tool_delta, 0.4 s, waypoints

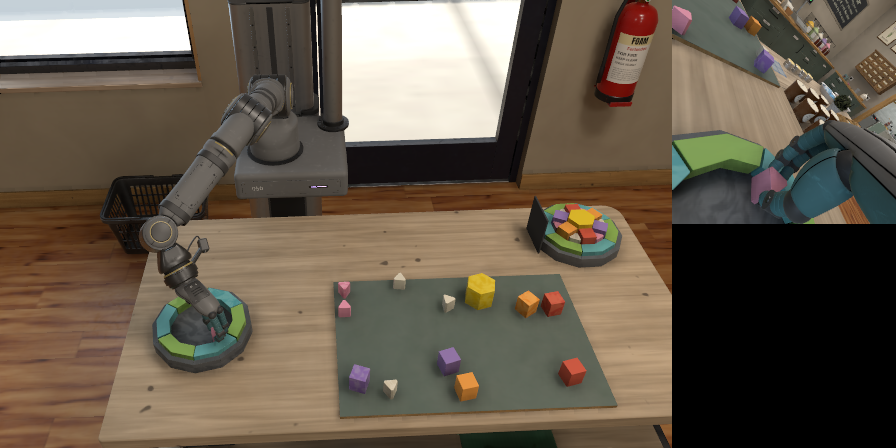R -244 925 753, 8 99 -10, 66 -13 -74, 18, tips 13 22 104, 20 52 106, 6 53 106. Base. Camera 974, -1 66 76, 100 1 0

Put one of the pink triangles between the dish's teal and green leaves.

R500500500500500500504t500497500i500503500m500503500 B500500500
